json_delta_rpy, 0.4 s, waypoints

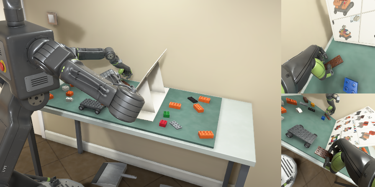R 328 -184 103, -6 12 -99, 91 42 0, 8, tips 18 32 107, 18 63 108, 6 45 63, -10 43 56, -22 42 51. L 684 106 38, -1 0 -100, -98 19 1, 11, tips 17 -29 106, 17 -66 108, 6 -43 74, -10 -41 66, -21 -39 59. Base. Camera -325 -980 693, 65 61 -45, 69 -72 4

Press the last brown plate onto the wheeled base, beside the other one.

{"right": {"position": {"x": -3.1, "y": 96.1, "z": -21.4}, "rotation": {"roll": -0.1, "pitch": -0.1, "yaw": -3.2}, "grip": 0.00, "thumb": {"thumb_x": 1.1, "thumb_y": 2.9, "thumb_z": -2.1}, "index": {"index_x": 1.1, "index_y": -4.6, "index_z": -2.1}, "middle": {"middle_x": 0.0, "middle_y": -1.0, "middle_z": 1.5}, "ring": {"ring_x": 0.6, "ring_y": -0.7, "ring_z": 0.7}, "little": {"little_x": 0.0, "little_y": -1.0, "little_z": 1.0}}, "left": {"position": {"x": -0.2, "y": -0.2, "z": 0.6}, "rotation": {"roll": -0.2, "pitch": -0.1, "yaw": 0.5}, "grip": 0.12, "thumb": {"thumb_x": -0.1, "thumb_y": 0.2, "thumb_z": -0.6}, "index": {"index_x": 0.2, "index_y": 0.4, "index_z": -0.7}, "middle": {"middle_x": -0.1, "middle_y": -0.3, "middle_z": -0.4}, "ring": {"ring_x": 0.3, "ring_y": 0.6, "ring_z": -0.1}, "little": {"little_x": 0.6, "little_y": 0.4, "little_z": -0.4}}, "base": {"forward": 0.2, "left": -0.2, "turn_left": 0.0}}
